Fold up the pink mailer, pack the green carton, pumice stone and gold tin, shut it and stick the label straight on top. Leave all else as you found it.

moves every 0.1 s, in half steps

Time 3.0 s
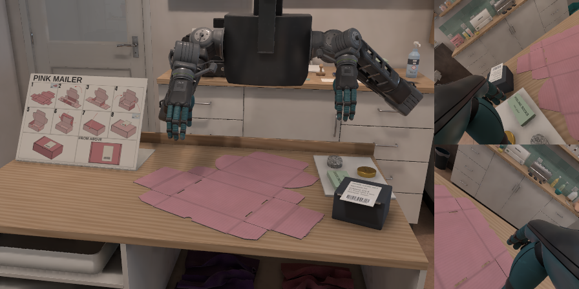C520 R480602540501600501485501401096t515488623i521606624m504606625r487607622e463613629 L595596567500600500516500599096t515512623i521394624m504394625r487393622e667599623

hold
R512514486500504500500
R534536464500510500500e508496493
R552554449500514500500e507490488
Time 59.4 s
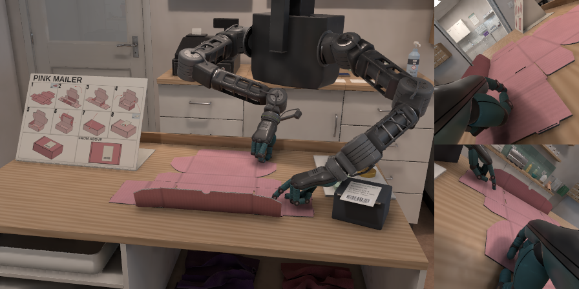C520 R542643578494599488453487412009t518530606i518565608m506543574r490540566e478574649 L554646502480598501598520497000t533422595i531384619m505460564r490463559e647583562

R498508503 L500534509i497516505
R497502505 L499536511i496517506
Rt500499501 L501536510i496515506
Ri499500500 Li496516506
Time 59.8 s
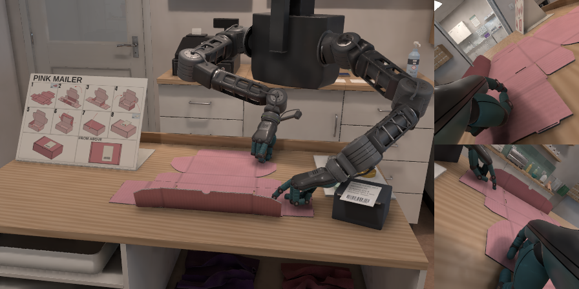C520 R542643578494599488453487412009t518530606i518565608m506543574r490540566e478575649 L554646502478598501598522497000t533422595i531384619m505460564r490463559e646584562

hold
Li495519506
hold
Rt499498501 Li495519506
R498502503 L501538510
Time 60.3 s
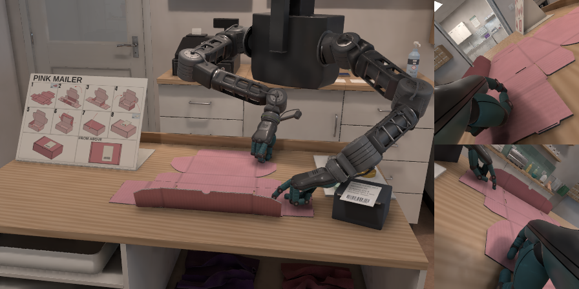C520 R542643578494599488453487412009t518530606i518565607m506543574r490540566e478575649 L554646502478598501597522496000t533422595i530385619m505460564r490463559e646584562

R497504501 L501540510i495522507
R496504500 Li495520506
R494504499t500500501 L503540511i495520507
R499502506 Li495521507
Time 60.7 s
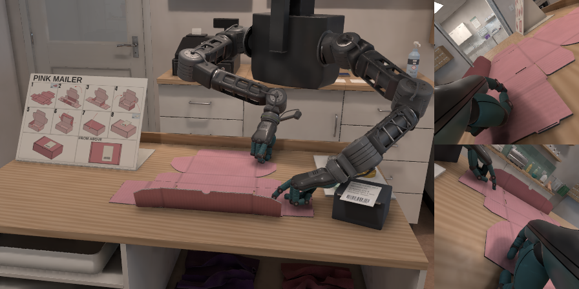C520 R542643578494599488454487412010t517529606i518565607m506543574r490540566e478575649 L554646502477597501597523496000t533422595i530385619m505460564r490463559e646584562

Li495522507
L501540510i494524507
Rt500499501 Li494524507
Li494525507
Li494525507
R497504505 Li494526507
R496504502
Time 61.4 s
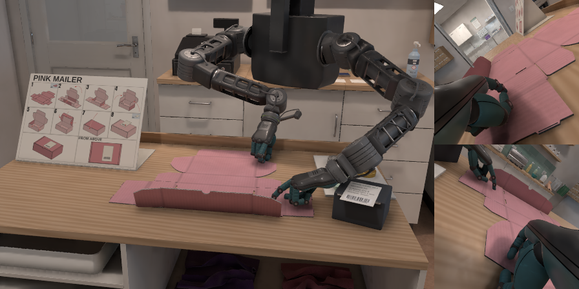C520 R542643578494599488453487412009t517530606i518565607m506543574r490540566e478575649 L554646502477597501597523496000t533422595i530386619m505460564r490463559e646584562

R496504500 Li494527507
R496504500
R496504500t501499501 L504542509i494528507
R496504500 Li493529507
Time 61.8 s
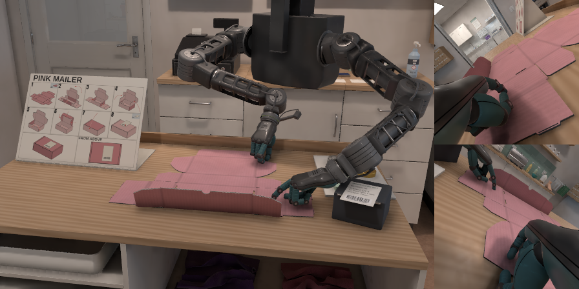C520 R542643577494599488454487412010t517529607i518565607m506543574r490540566e478575649 L554646502477597501597524496000t533422595i530387620m505460564r490463559e646584562

R495504497 Li493529507
R495504497 Li493530507
R495504497
R494504499
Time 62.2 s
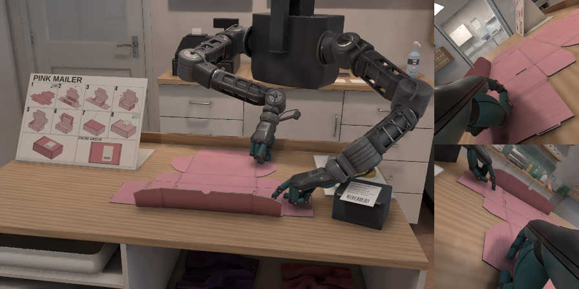C520 R541643576495599488454487412011t518528607i518565607m506543574r490540566e478575649 L553646502476597502597524496000t533422595i529388620m505460564r490463559e646584562

R500502504
R499504506 L507544508i494530507
hold
hold
Rt499500500
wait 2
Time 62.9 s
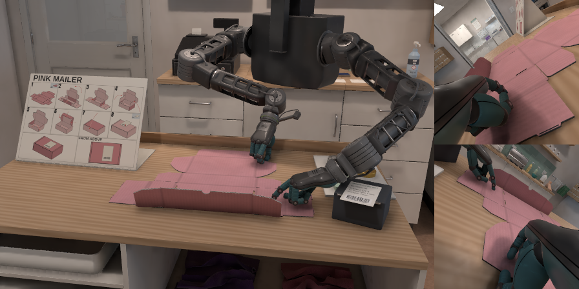C520 R541643576495599488454487412010t518529606i518565607m506543574r490540566e478575649 L553645502476597502597524496000t533422595i529388621m505460564r490463559e646584562

R496504502
R496504500 Li494530506
R496504500t500501500
R500502504
R499504506 Li494531506
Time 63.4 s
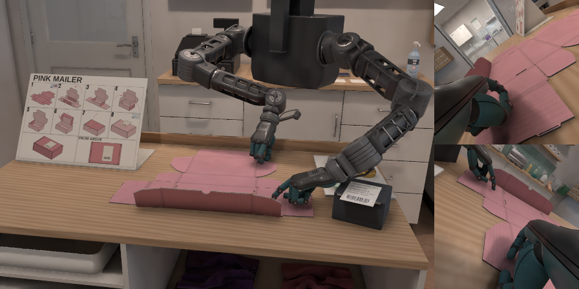C520 R541643576494599488453487412010t517529606i518565607m506543574r490540566e478575649 L553645502476597502597524496000t533422595i529389621m505460564r490463559e646584562

hold
Li494531505
R498502503
Li494531505
R498504503 Li494531505
R496504502501500503500
R493502501
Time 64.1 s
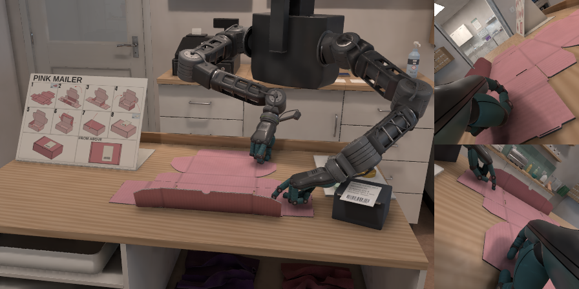C520 R541643576494599488454487412010t518529606i518565607m506543574r490540566e478575649 L553645502476597502597524496000t533422595i529390621m505460564r490463559e646584562

R492496498495500504500t499501501
R494490499490500506500
R494478499489500507500
R497468498493500505500
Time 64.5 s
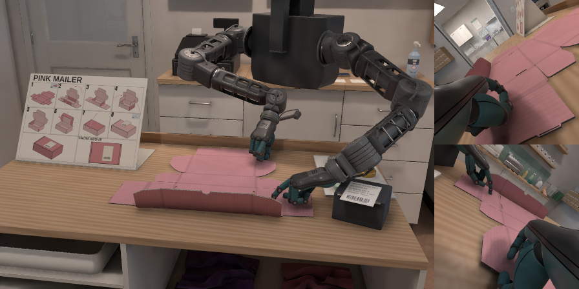C520 R540640576490598483454480413012t517527608i518565607m506543574r490540566e478574649 L553645502476597502597524496000t533422595i528389621m505460564r490463559e646584562

R497472498t499504498 Li495531506
hold
Rt500505497
Li495531506
Rt500506497
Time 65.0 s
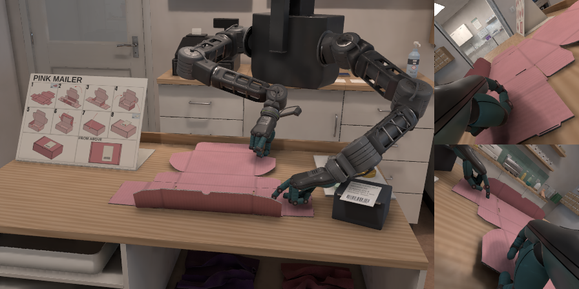C520 R540638575490598482454480413012t517527608i518565607m506543574r490540566e477573649 L553645502476597501597524496000t533422595i528389621m505460564r490463559e646584562

R495490497497502501500
R496468491497504501500t501506497e500478496
R496446484495504501500t501506497e503482495 Li496531506
R496434479493504505500t502507497e500500500
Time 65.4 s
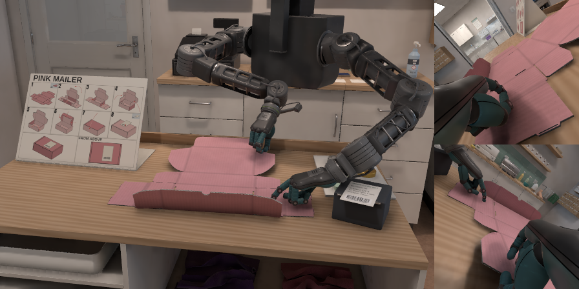C520 R539632574489597481453478415010t516530606i518565607m506543574r490540566e477570648 L553645502476597501597524497000t533422595i527389621m505460564r490463559e646584562

R497432477493504505500t501503499e502512501
R497432477493506505500t500498501e506506497
R498438476493504505500t500496502e510482490
R497454477493502505500e508474491
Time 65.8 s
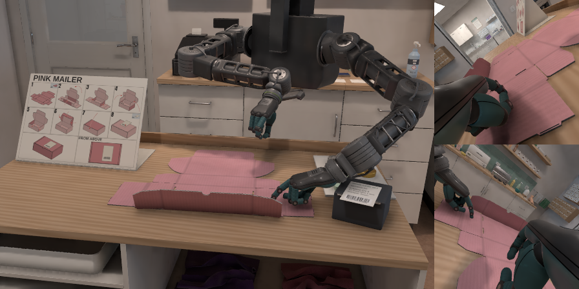C520 R538620568485596476451472417007t517532605i518565607m506543574r490540566e478570648 L553645502476597501597524497000t533422595i528389621m505460564r490463559e646584562

R503474499497502501500 Li496532506
R512494539507504495500
R525510574515504490500
R533524592518504489500e493520508
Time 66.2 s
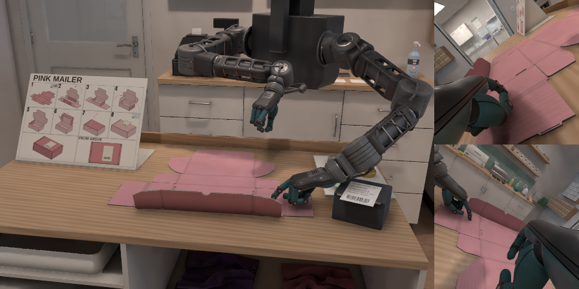C520 R540615573487597479449475418009t518530606i518565607m506543574r490540566e478570648 L553645502476597501597524497000t533422595i529389621m505460564r490463559e646584562

R537534597518504489500e496524507
R540538599518504489500e501530505
R535536592517504491500
R529528574513502494500
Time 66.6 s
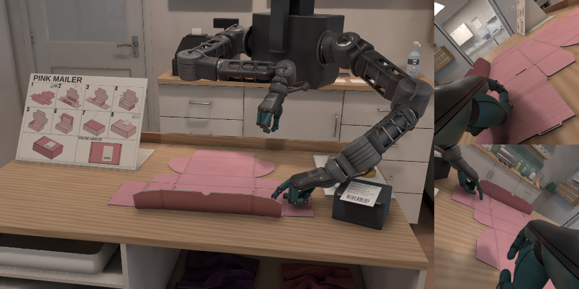C520 R548622591493599490445488417009t518530606i518565607m506543574r490540566e478575649 L553645502476597501597524497000t533422595i529389621m505460564r490463559e646584562

R520518550510502494500
R510510527
hold
hold
hold
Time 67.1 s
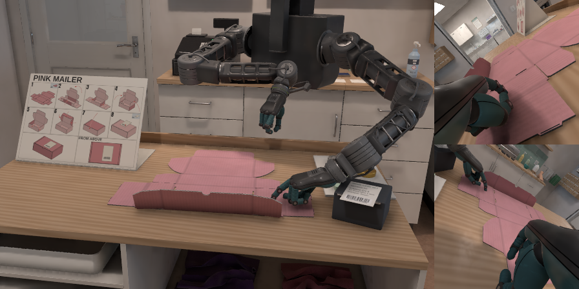C520 R550624597496600494444493417009t518530606i518565607m506543574r490540566e478578650 L553645502476597501597524497000t533422595i529389621m505460564r490463559e646584562

hold
R501502507
R503504511
hold
hold
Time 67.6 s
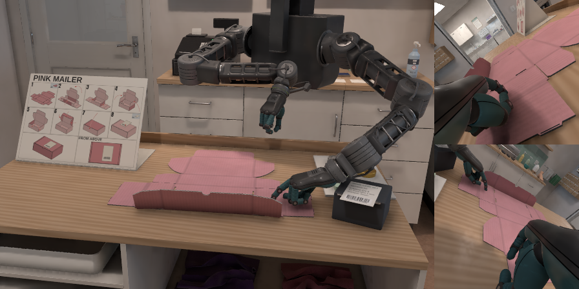C520 R550624598496600494444493417009t518530606i518565607m506543574r490540566e478579650 L553645502476597501597524497000t533422595i529389621m505460564r490463559e646584562

Li495532506
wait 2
R485518478499494502500
R470534451496490502500e483492509
R459544435495488504500e480492511
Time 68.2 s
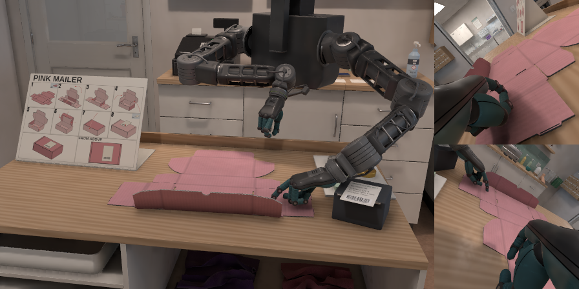C520 R548628593495600493447492415009t518530606i518565607m506543574r490540566e477578651 L553645502476597501597524497000t533422595i529389621m505460564r490463559e646584562

R462546437494486503500e481498512
R467554444495488501500e490508510
R473558455496490500500
R484550475
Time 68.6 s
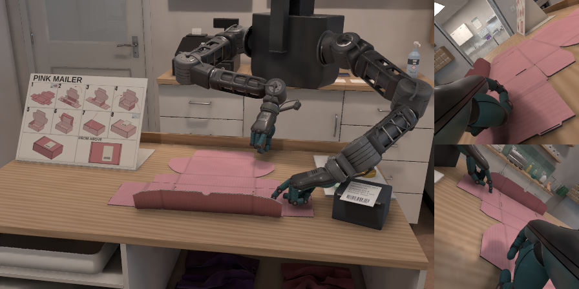C520 R541637580494599489455488412009t518530606i518565607m506543574r490540566e475579652 L553645502476597501597524497000t533422595i529389621m505460564r490463559e646584562

R496538495
R501520505
hold
hold
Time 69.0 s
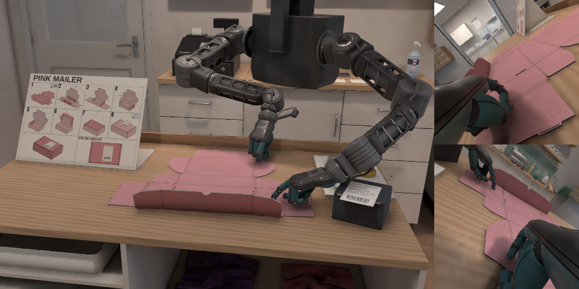C520 R540642579494599488455487411009t518530606i518565607m506543574r490540566e475581653 L553645502476597501597524497000t533422595i529389621m505460564r490463559e646584562

Li495533505
R501506505
R501508505
R501510505
R501508505 Li496531505
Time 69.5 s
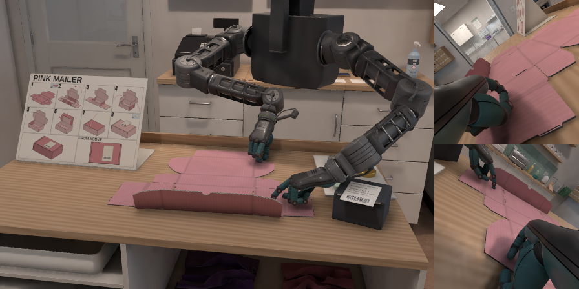C520 R540643579494599488455487411009t518530606i518565607m506543574r490540566e475582653 L553645502476597501597524497000t533422595i529390621m505460564r490463559e646584562

R501508505
R501502505
hold
Rt500499501
hold
Li495530506
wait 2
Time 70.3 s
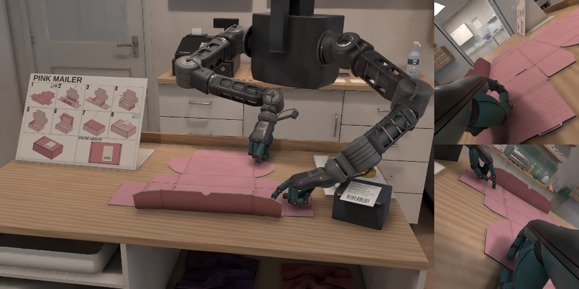C520 R540643578494599488455487411010t517530606i518565607m506543574r490540566e475582653 L553645502476597501597524497000t533422595i529389621m505460564r490463559e646584562

R500504504
R499504502
R497504501
R497504501
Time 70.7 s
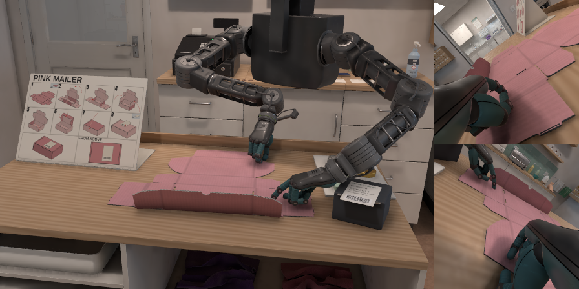C520 R540643578494599489455487411010t517529606i518565607m506543574r490540566e475582653 L553645502476597501597524497000t533422595i529389621m505460564r490463559e646584562

R497504501
R497504498
R497504498
R497504501
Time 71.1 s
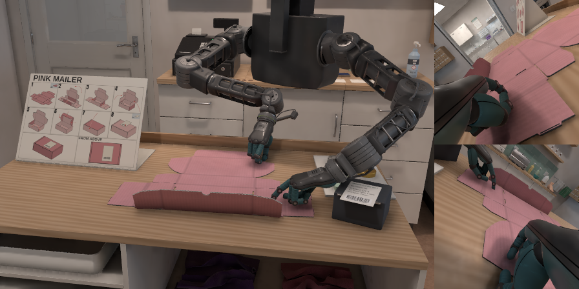C520 R539643577494599489455487411010t517529606i518565607m506543574r490540566e475582653 L553645502476597501597524497000t533422595i529389621m505460564r490463559e646584562

R497504501 Li496532506
R497504501
R497504498
hold
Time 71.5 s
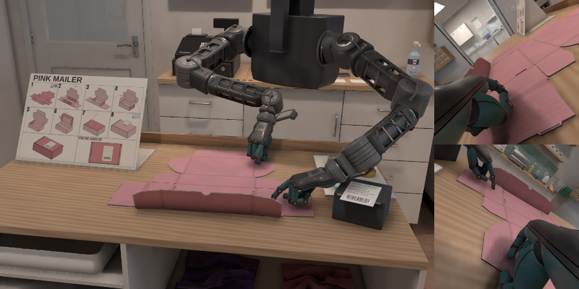C520 R539643576494599489455487411010t517529606i518565607m506543574r490540566e475582653 L553645502476597501597524497000t533422595i529389621m505460564r490463559e646584562

R501502507
R501504507t501500500
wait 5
R500504504t500501500
R499504502
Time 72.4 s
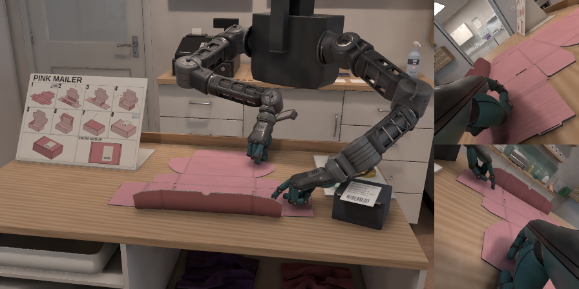C520 R539643576494599489455487411010t517529606i518565607m506543574r490540566e475582653 L553645502476597501597524497000t533422595i529389621m505460564r490463559e646584562

R498504499
R501502505
Li495533506
Rt501501500
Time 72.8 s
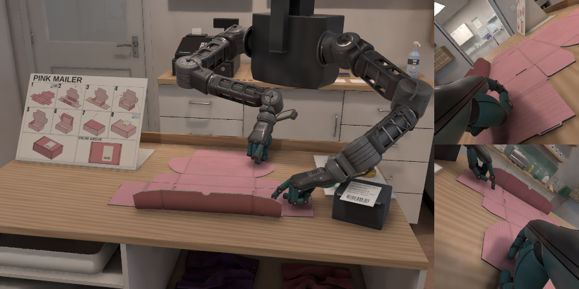C520 R539643576494599489455487411010t517529606i518565607m506543574r490540566e475582653 L553645502476597501597524497000t533422595i529389621m505460564r490463559e646584562

hold
R500504504
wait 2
R500504504499500502500 Li496533505
R497502501
R497500498495500504500
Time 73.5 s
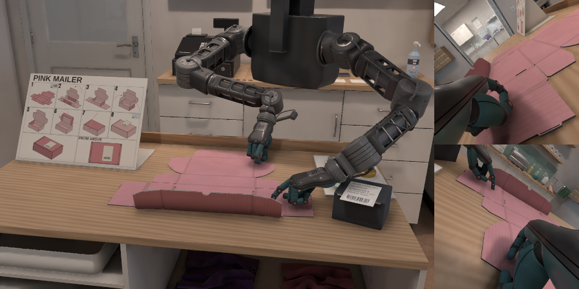C520 R539643576494599488456486411010t518529606i518565607m506543574r490540566e475582653 L553645502476597501597524497000t533422595i529390621m505460564r490463559e646584562

R497494498491500504500
R497482498490500506500
R495468497493500505500t500503499 Li496532505
R496470495t500504498
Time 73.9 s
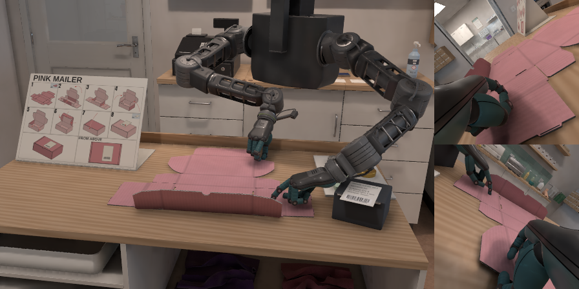C520 R538640575491598483456480412012t518527608i518565607m506543574r490540566e475581653 L553645502476597501597524497000t533422595i528390621m505460564r490463559e646584562

R498484496497500501500
Rt500506497
R498498499
Rt501507496 Li496531505
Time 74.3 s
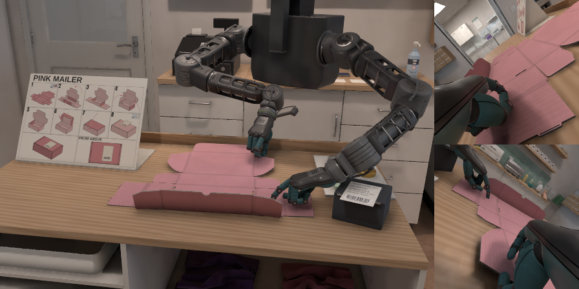C520 R538638575491598482457480412013t517526608i518565607m506543574r490540566e475580653 L553645502476597501597524497000t533422595i528390621m505460564r490463559e646584562

R497494498
R497474494497504501500t501508496 Li497531506
R495452488496506502500e503476490
R495436481494506503500t501508497e505466487
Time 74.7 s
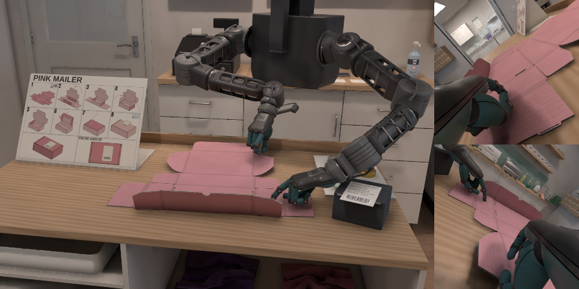C520 R538633573489597480455478414007t518532605i518565607m506543574r490540566e475578652 L553645502476597501597524497000t533422595i529389621m505460564r490463559e646584562

R498434483493504505500t500500501e505466487
R499432481493504505500t500496502e508466486
R499436477493504505500
R498448476494504503500t500497501
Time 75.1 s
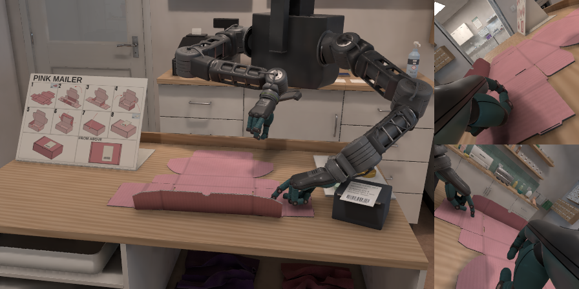C520 R537619568486596476453472416008t518531606i518565607m506543574r490540566e476571649 L553645502476597501597524497000t533422595i529389621m505460564r490463559e646584562

R500470491
R509488528504502498500
R518504565513504494500
R527522589517504491500e490518510
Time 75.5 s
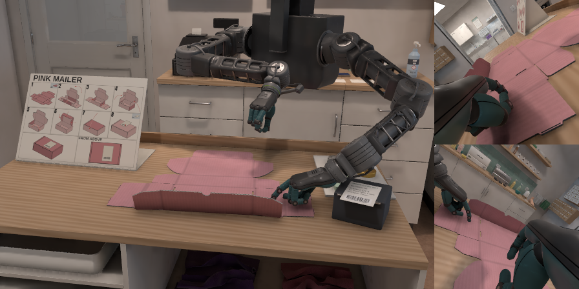C520 R538615569486596476452472417009t518530606i518565607m506543574r490540566e476571649 L553645502476597501597524497000t533422595i529389621m505460564r490463559e646584562

R533532595518504489500e496520507
R539538598518504489500e499526506 Li495532506
R536536594518504489500e503532506
R529530579516504493500e504528505
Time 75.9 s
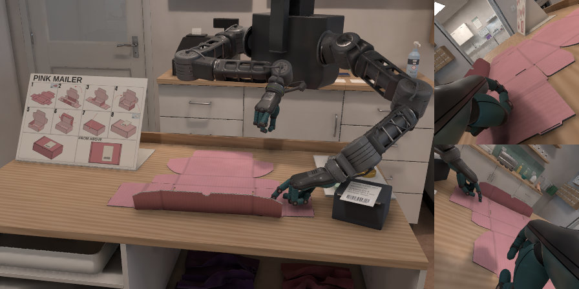C520 R544620588492599487448485416010t518530606i518565607m506543574r490540566e475576651 L553645502476597501597524497000t533422595i529389621m505460564r490463559e646584562

R520522558512502495500
R513512533
Li496533505
hold
